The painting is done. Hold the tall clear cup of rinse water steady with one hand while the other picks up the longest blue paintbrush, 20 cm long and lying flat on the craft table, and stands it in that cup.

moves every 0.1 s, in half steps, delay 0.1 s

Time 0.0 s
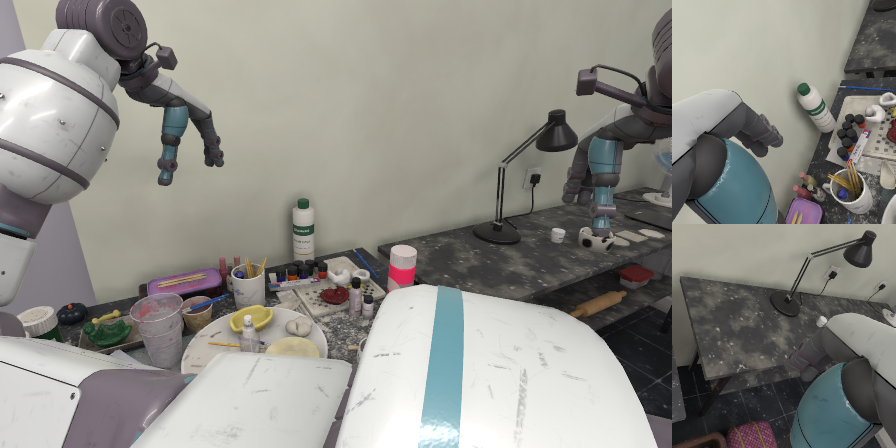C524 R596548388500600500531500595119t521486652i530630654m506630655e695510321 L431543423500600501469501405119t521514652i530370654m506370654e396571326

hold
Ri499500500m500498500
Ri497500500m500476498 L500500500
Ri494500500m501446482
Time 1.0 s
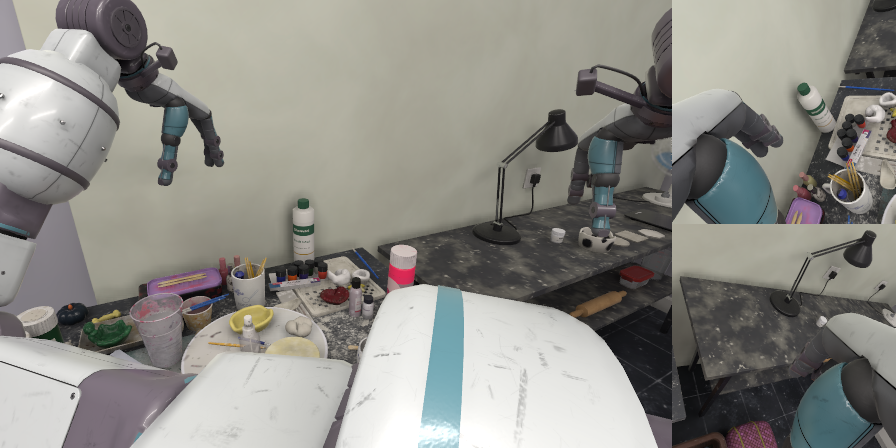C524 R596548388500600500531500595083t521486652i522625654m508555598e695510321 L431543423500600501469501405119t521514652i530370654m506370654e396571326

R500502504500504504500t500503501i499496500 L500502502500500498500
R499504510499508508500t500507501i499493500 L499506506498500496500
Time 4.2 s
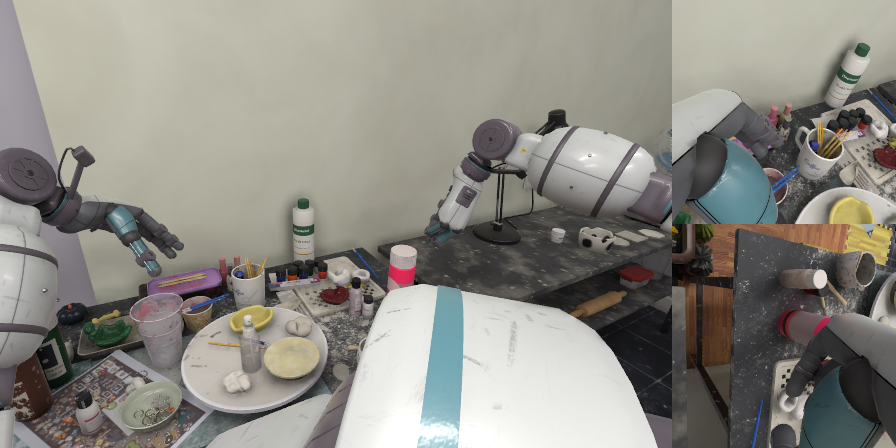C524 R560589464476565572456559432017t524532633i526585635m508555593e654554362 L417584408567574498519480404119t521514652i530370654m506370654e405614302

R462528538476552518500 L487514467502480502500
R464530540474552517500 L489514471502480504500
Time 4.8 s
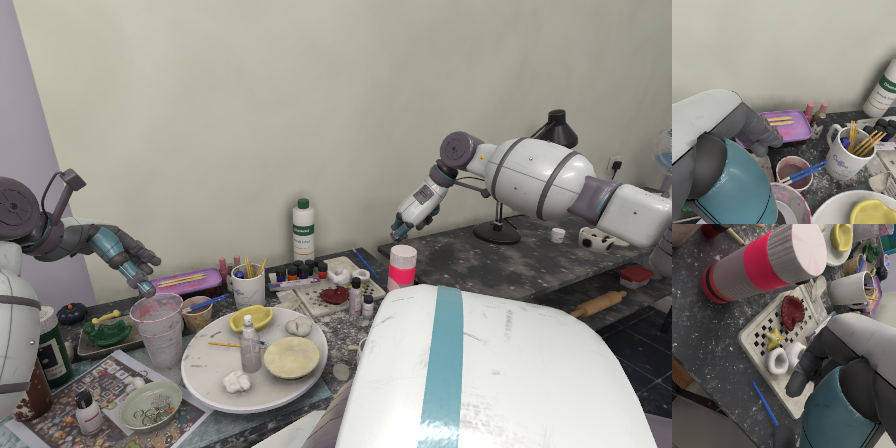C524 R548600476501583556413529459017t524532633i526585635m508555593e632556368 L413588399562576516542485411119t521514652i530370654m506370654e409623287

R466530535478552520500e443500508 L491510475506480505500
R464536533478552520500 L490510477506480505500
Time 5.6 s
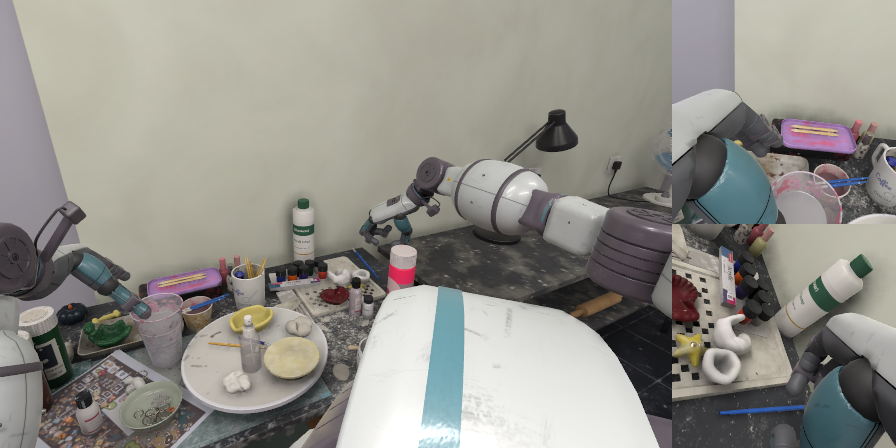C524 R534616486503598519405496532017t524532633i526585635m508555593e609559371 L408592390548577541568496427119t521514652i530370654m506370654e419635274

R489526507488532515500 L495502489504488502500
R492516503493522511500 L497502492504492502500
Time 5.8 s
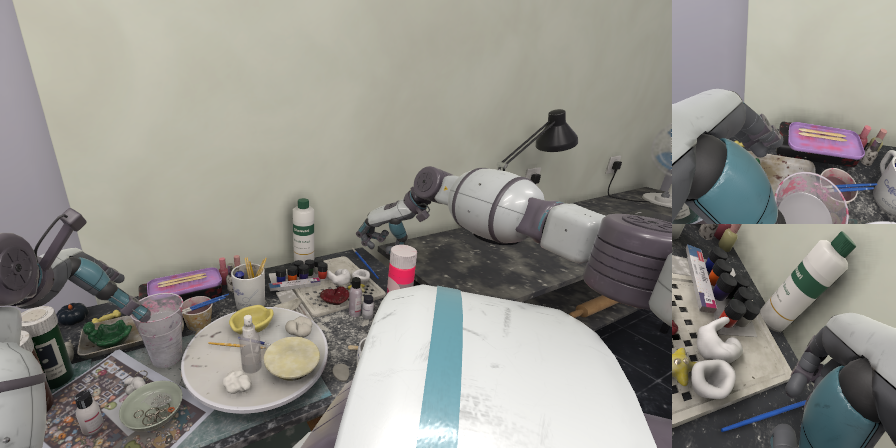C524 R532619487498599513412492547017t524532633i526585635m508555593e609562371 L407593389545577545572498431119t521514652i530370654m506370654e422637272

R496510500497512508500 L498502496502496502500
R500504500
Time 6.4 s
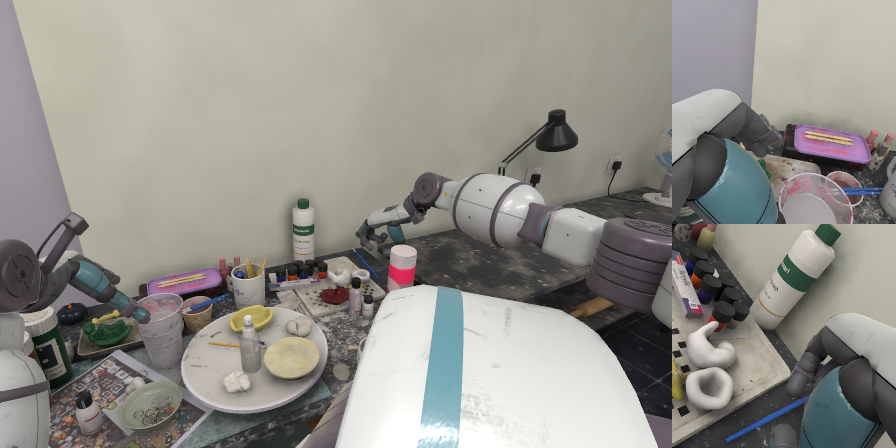C524 R531621487495599511416489553017t524532633i526585635m508555593e610563371 L407593388543577548574500433119t521514652i530370654m506370654e424639271

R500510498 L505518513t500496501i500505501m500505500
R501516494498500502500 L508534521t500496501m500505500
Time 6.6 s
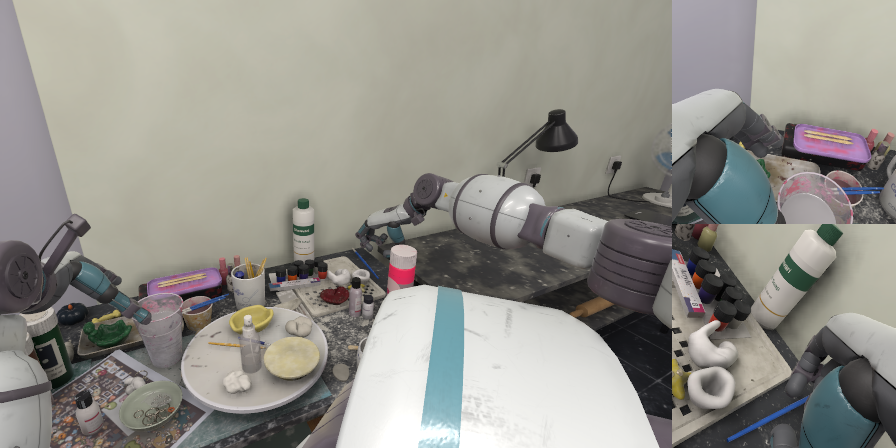C524 R531622487495599511416489553017t524532633i526585635m508555593e610564371 L407594389543577547574500433119t521512652i530372654m506372654e424639271

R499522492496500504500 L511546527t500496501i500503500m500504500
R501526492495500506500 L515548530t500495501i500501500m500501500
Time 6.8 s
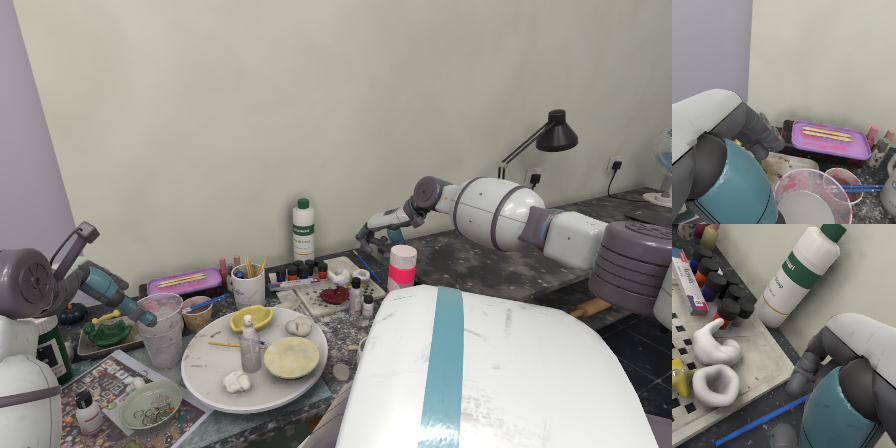C524 R531624486494599510416489553017t524532633i526585635m508555593e611565370 L408598391543577547574500433114t522509653i530376655m506375654e425640271

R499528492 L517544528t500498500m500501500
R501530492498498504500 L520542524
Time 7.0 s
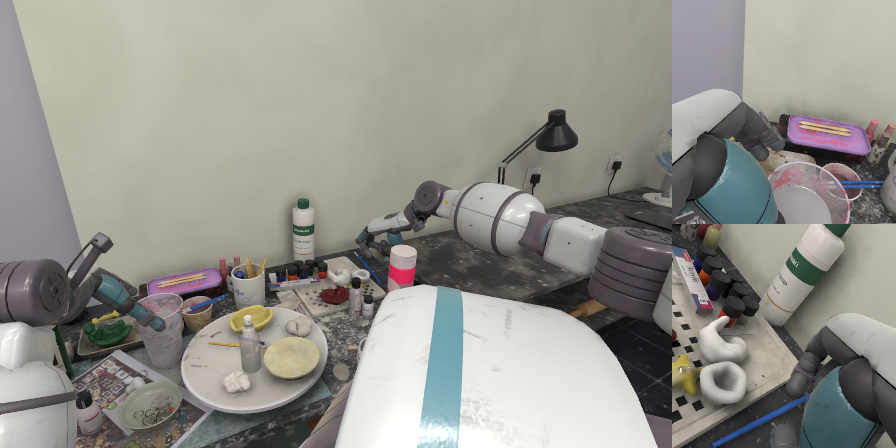C524 R531627485492599509416488554017t524532633i526585635m508555593e611567370 L410604395543577547574500433110t522507654i530376655m506376654e427642270

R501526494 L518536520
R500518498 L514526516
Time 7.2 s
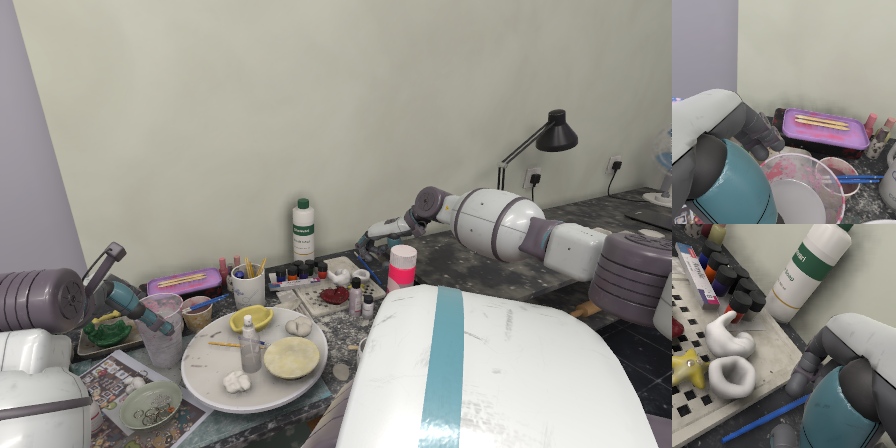C524 R531630484491599508416488553017t524532633i526585635m508555593e612569370 L412608397543577547574500433110t522507653i530376655m506376654e429644270

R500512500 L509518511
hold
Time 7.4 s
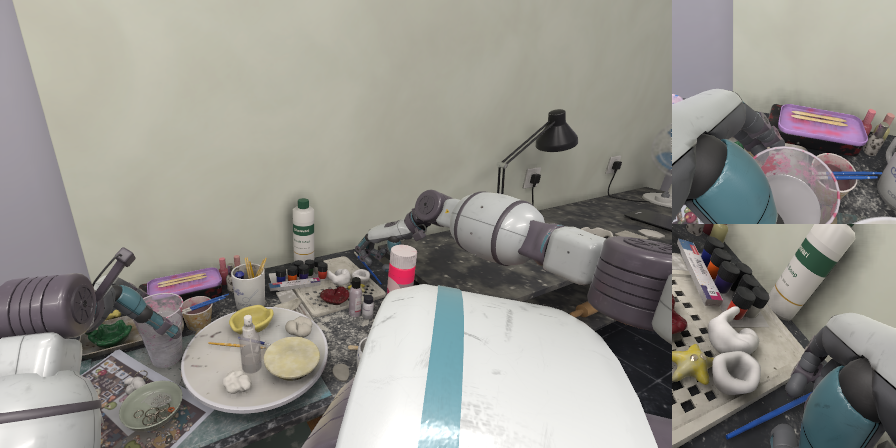C524 R531632484490599508416488553017t524532633i526585635m508555593e612570370 L413611399543577547574500433110t522507653i530376655m506376654e431645270

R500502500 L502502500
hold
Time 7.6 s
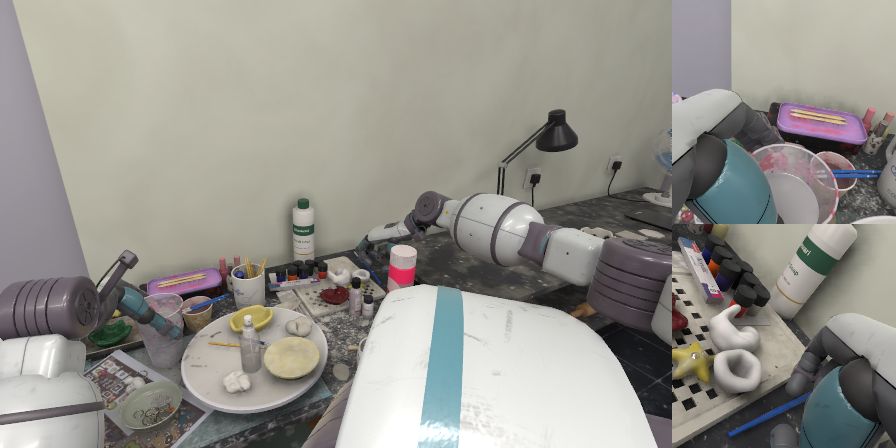C524 R531632484490599508416488553017t524532633i526585635m508555593e612571370 L413611399543577547574500433110t522507653i530376655m506376654e431646270

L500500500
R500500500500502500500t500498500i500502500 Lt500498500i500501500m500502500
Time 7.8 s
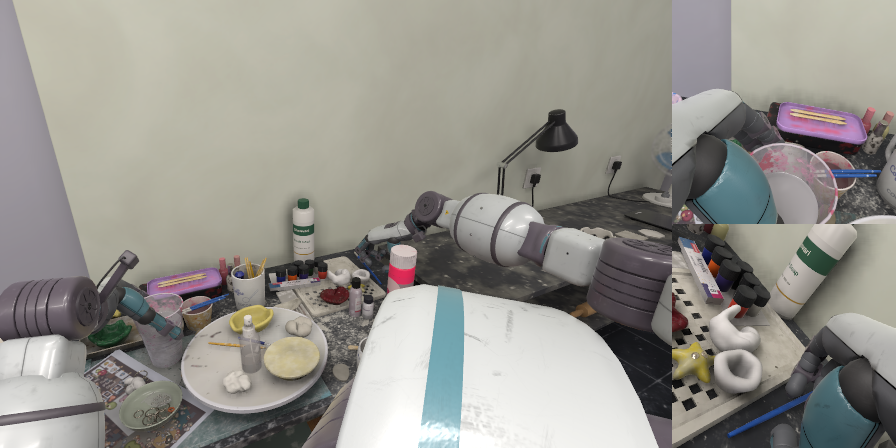C524 R531632484490599508416488553017t524532633i526585635m508555593e612571370 L414611399543577547574500433110t522507653i530376655m506376654e431646270

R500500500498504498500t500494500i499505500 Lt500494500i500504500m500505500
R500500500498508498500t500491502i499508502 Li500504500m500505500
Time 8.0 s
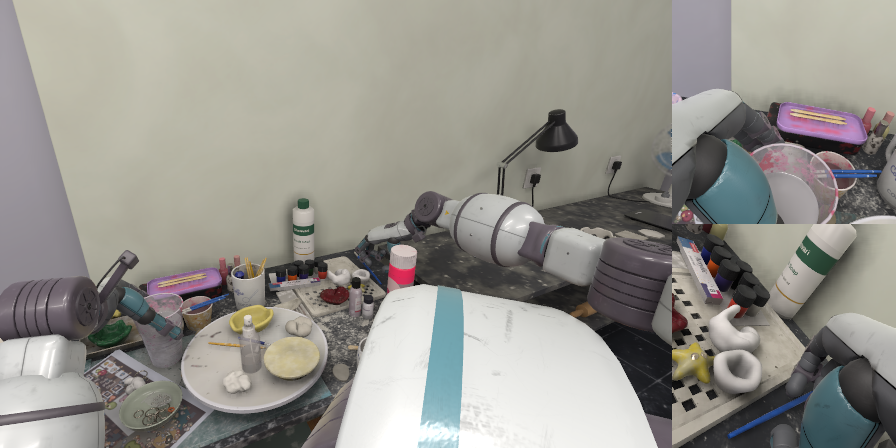C524 R531632484491599508417488554019t524531633i525586635m508555593e612571370 L414611399543577547574500433108t522506653i530377655m506377654e431646270

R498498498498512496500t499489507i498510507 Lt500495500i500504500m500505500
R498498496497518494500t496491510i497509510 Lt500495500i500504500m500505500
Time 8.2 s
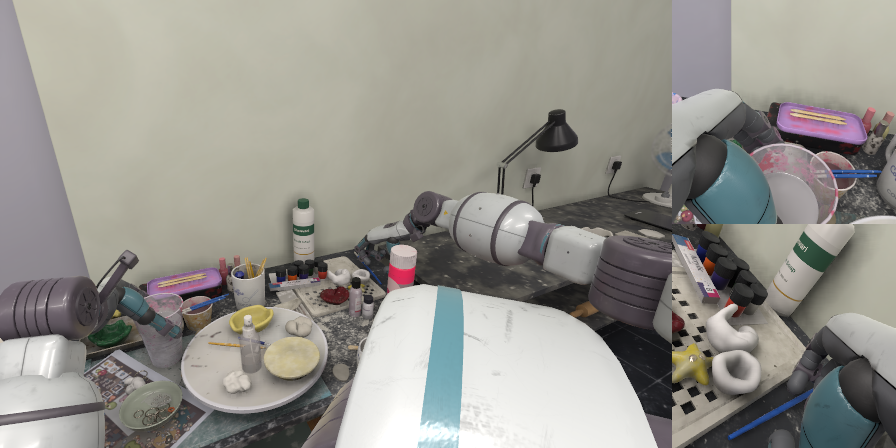C524 R531632484492599507418489557027t524525634i525591636m508555593e612570370 L414611399543577547574500433100t522502653i530380655m506381654e431646270

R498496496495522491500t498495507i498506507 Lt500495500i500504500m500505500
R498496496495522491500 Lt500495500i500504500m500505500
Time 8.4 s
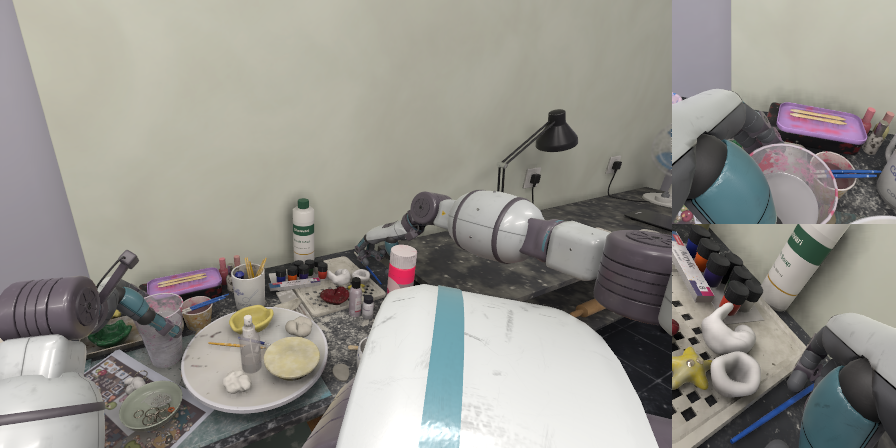C524 R531632483495600506423492563037t522519641i523597643m508555593e613568370 L414611399543577547574500433095t522499653i530383655m506384654e431646270

R496496498497518494500 Lt500495500i500504500m500505500
R494498495496514496500t500500501e492466503 Lt500495500i500504500m500505500
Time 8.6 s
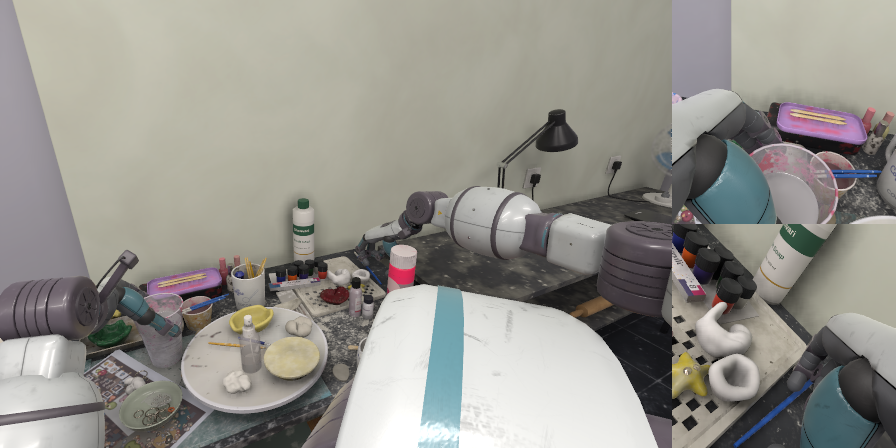C524 R531631483499600505428496569038t522518643i522598645m508555593e613564370 L414611399543577547574500433090t522496653i530385655m506386654e431646270

R494500495496512496500e479436504 Lt500495500i500504500m500505500
R494500495496510496500t500499500e466412500 Lt500501500i500504500m500505500
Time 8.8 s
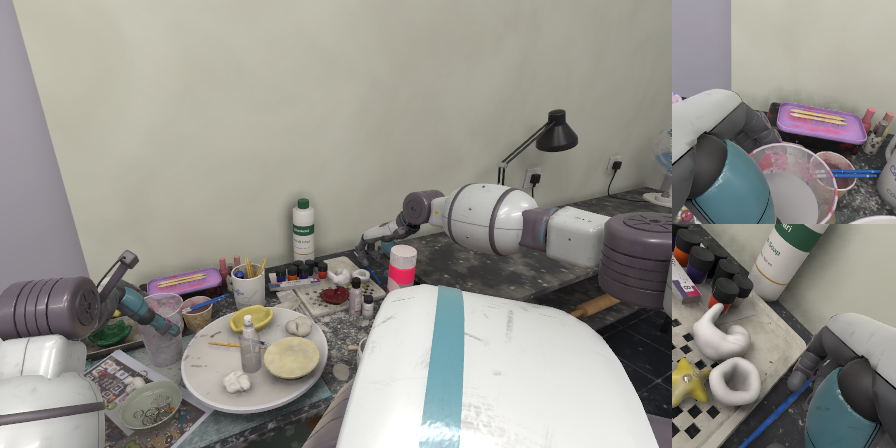C524 R530631482500600503431498573038t522518643i522598645m508555593e612561371 L414611399543577547574500433085t522494653i530388655m506390654e431646270

R502498500498508496500e462420498 Li500504500m500505500
R508496503500506498500 Li500504500m500505500
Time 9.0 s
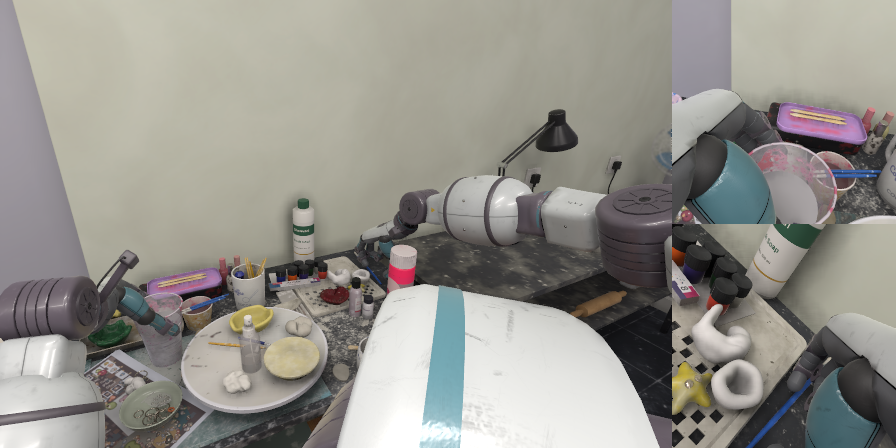C524 R529631482502600502434500575038t522518643i522598645m508555593e609552371 L414611399543577547574500433082t522494653i530390655m506393654e431646270

Li500504500m500505500
Li500504500m500505500
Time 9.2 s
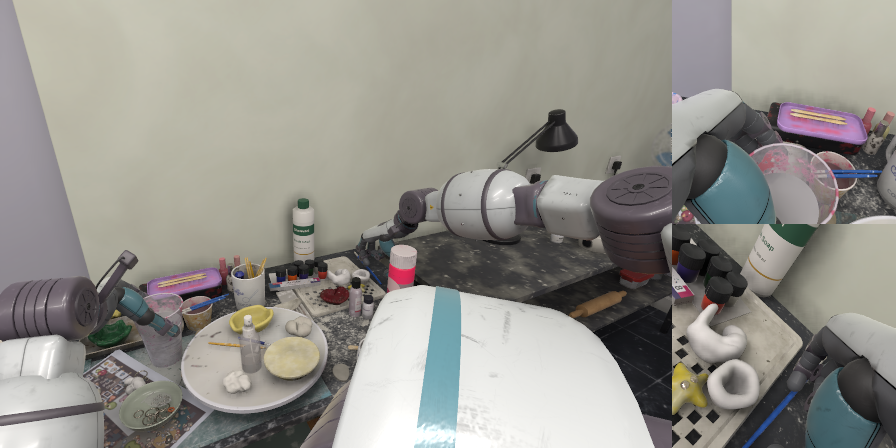C524 R530631482502600502435500576038t522518643i522598645m508555593e606546371 L414611399543577547574500433081t522495653i529393655m506395654e431646270

Li500504500m500505500
R498500500 Li500504500m499500500
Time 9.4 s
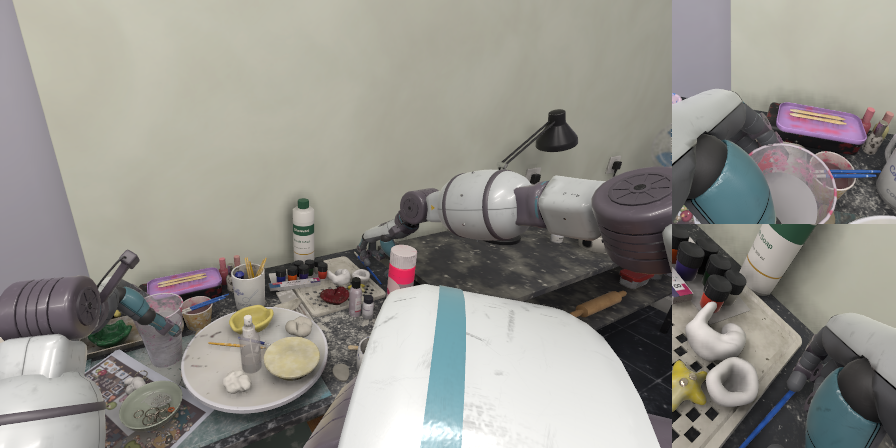C524 R530631482502600502435500576038t522518643i522598645m508555593e607546371 L414611399543577547574500433078t522496653i529395655m506398654e431646270

Li500504500m500499500
R498500500 Li500505500
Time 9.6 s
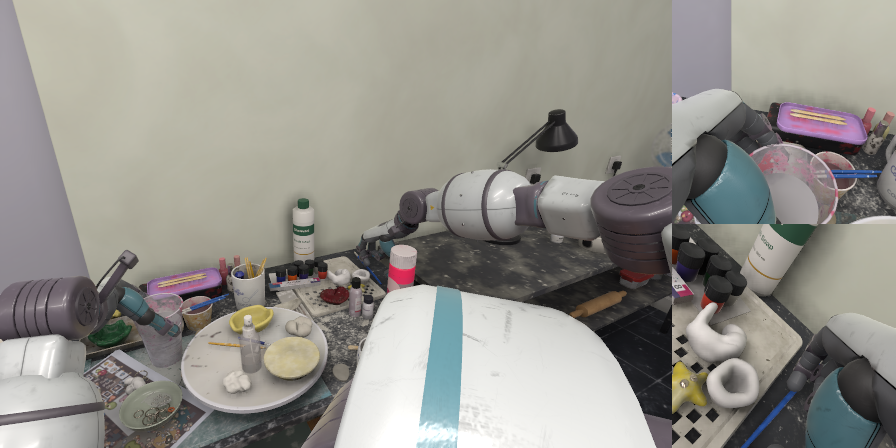C524 R530631482502600502435500576038t522518643i522598645m508555593e606546371 L414611399543577547574500433077t522496653i529397655m506399655e431646270

R494502497 Lt500497500i500501500m500501500
R490502497 Lt500493501i500502500m500503500
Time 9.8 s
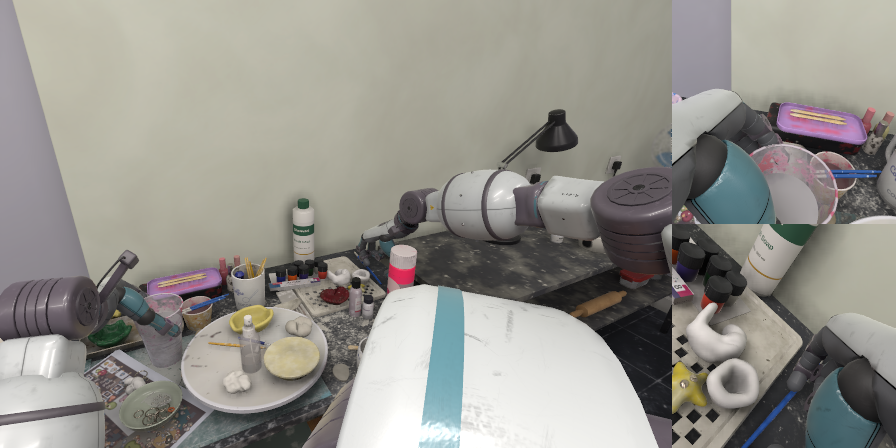C524 R530631482502600502435500576038t522518643i522598645m508555593e606547371 L414611399543577547574500433077t522496653i529399655m506398654e431646270

R490504497 Lt500489501i500504500m500504500
R494506497 Li500506499
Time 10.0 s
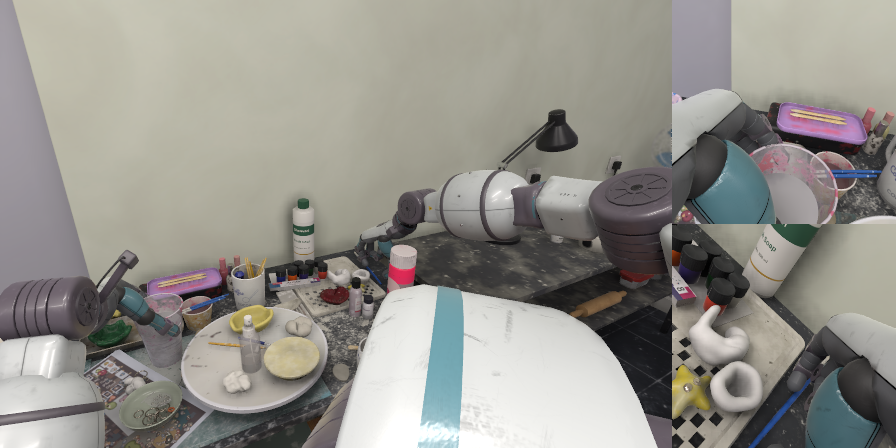C524 R529631482502600502435500576038t522518643i522598645m508555593e606547371 L414611399543577547574500433076t522495653i529398655m506399655e431646270

R498508500 Lt500490500m500504499
R500508500
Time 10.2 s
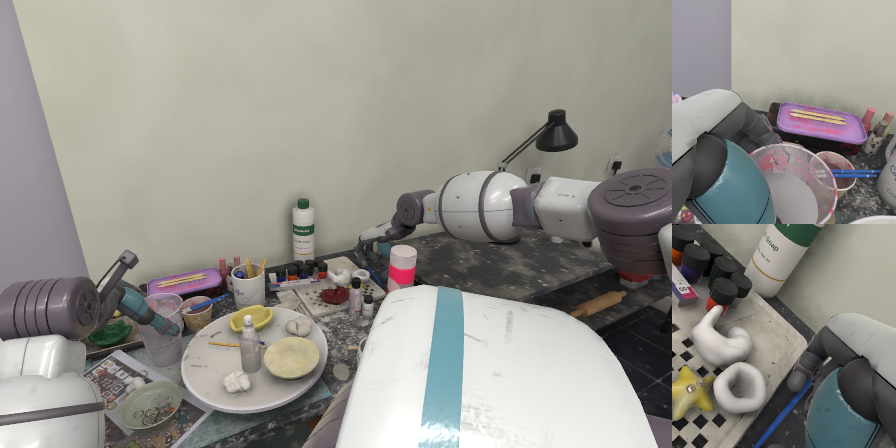C524 R528632482502600502435500576038t522518643i522598645m508555593e605547371 L414611399543577547574500433074t522493654i529398655m506399655e431646270

R500508500
R500506500 Lt500490500i500506500m500504500
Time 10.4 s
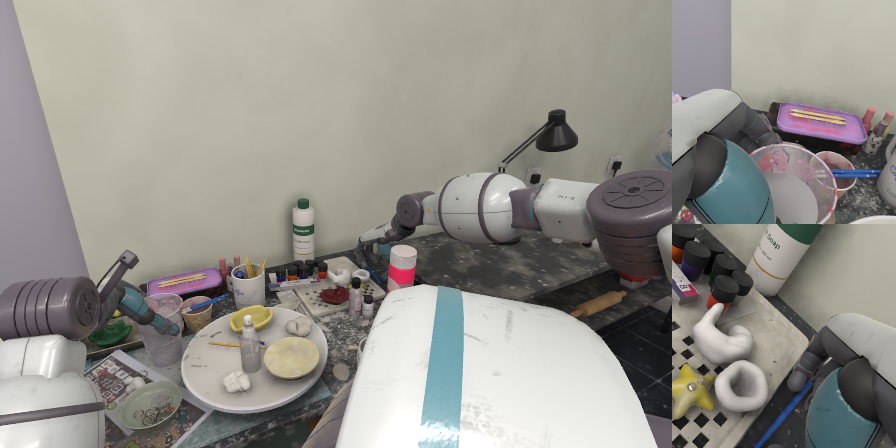C524 R528633482502600502435500576038t522518643i522598645m508555593e605547371 L414611399543577547574500433073t522493654i529399654m506400654e431646270

R500506500
hold
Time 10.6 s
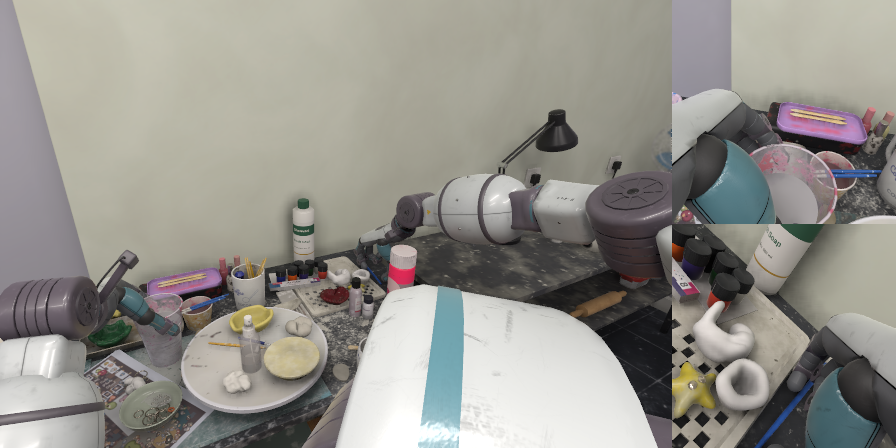C524 R528634482502600502435500576038t522518643i522598645m508555593e605548371 L414611399543577547574500433072t522492654i529399654m506400654e431646270

hold
hold
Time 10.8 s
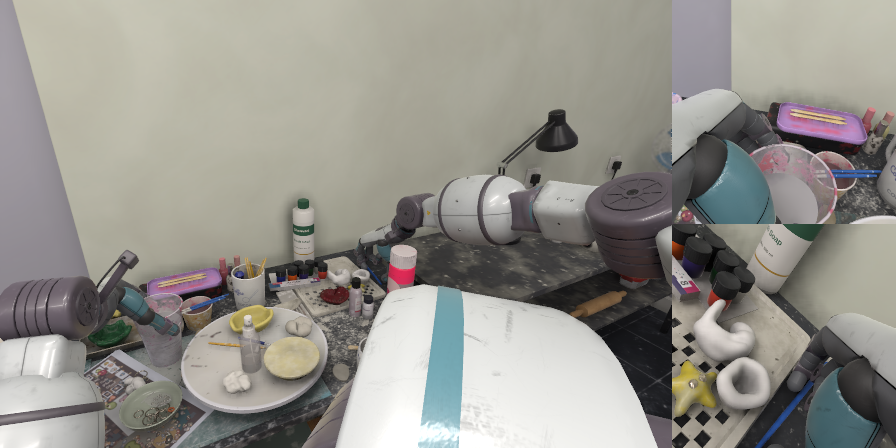C524 R528634482502600502435500576038t522518643i522598645m508555593e605548371 L414611399543577547574500433072t522492654i529399654m506400655e431646270

R500502500
R500504500
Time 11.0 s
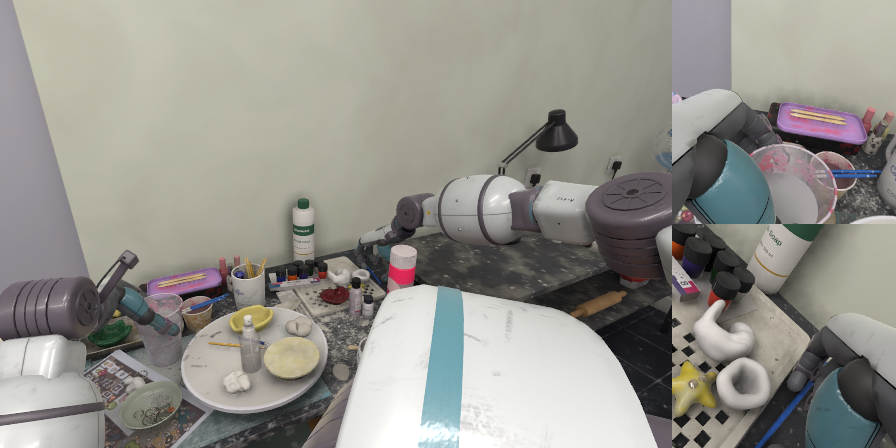C524 R528634482502600502435500576038t522518643i522598645m508555593e605548371 L414611399543577547574500433072t522492654i529399655m506400655e431646270

R500504500
hold
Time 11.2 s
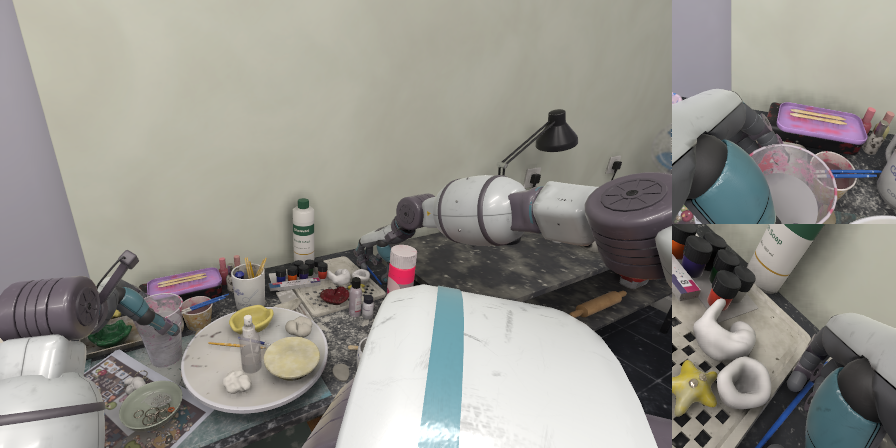C524 R528634482502600502435500576038t522518643i522598644m508555593e605548371 L414611399543577547574500433072t522492654i529399655m506400655e431646270

hold
R502502500
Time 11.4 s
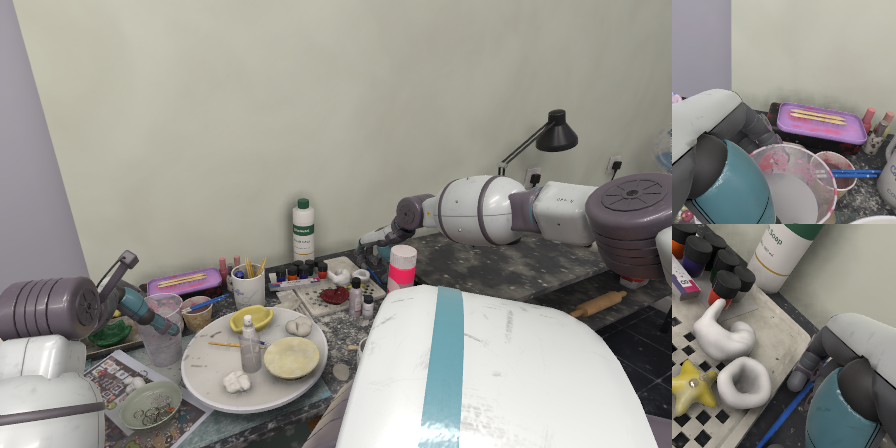C524 R528634482502600502435500576038t522518643i522598644m508555593e605549371 L414611399543577547574500433072t522492654i529399655m506400655e431646270

R504502502
R508502503
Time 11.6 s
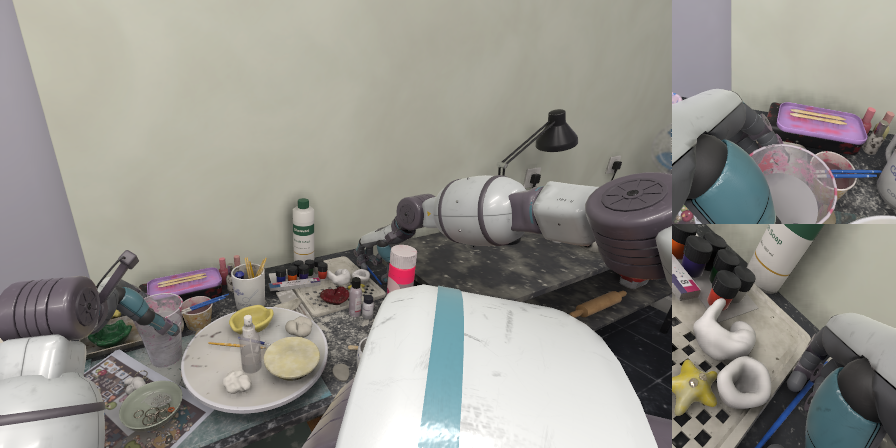C524 R529634482502600502435500576038t522518643i522598644m508555593e605548371 L414611399543577547574500433072t522492654i529399655m506400655e431646270

R510502503i500500501
R512500505e508510501
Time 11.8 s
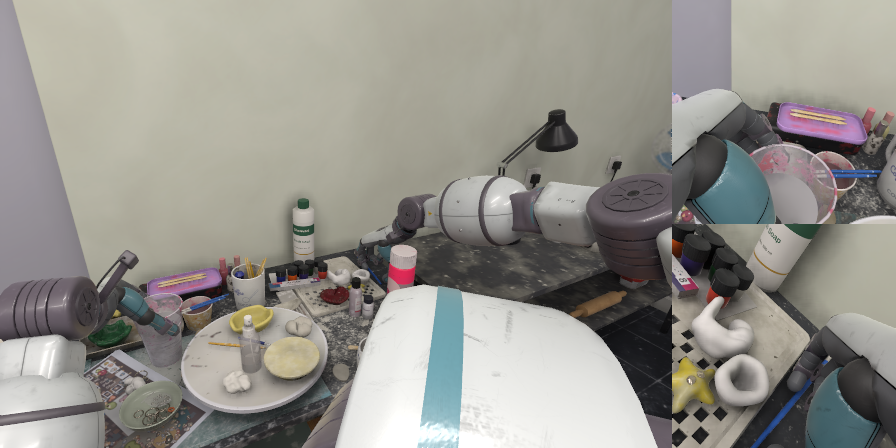C524 R529634482502600502435499576038t522518643i522599644m508555593e605549371 L414611399543577547574500433072t522492654i530399655m506400655e431646270

R512502505e510516501
R514502505e512516501
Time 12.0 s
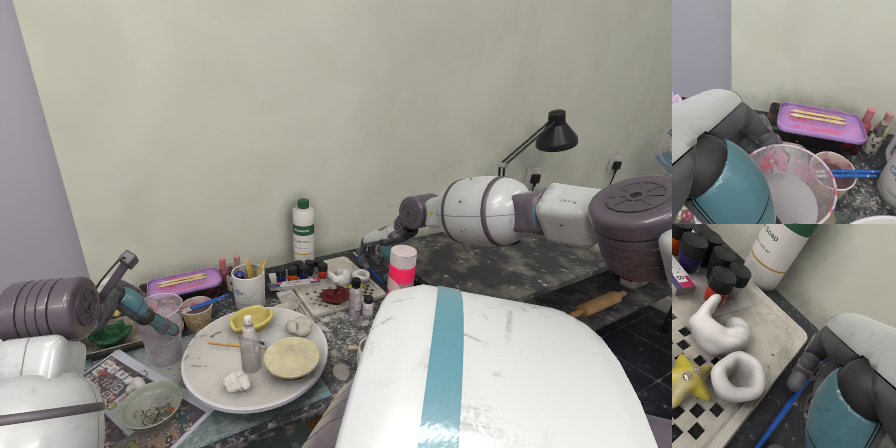C524 R531634483502600502435500576038t522518643i522598645m508555593e606549371 L414611399543577547574500433072t522492654i530399655m506400655e431646270

R512502503e510514501
R510502503e508512501
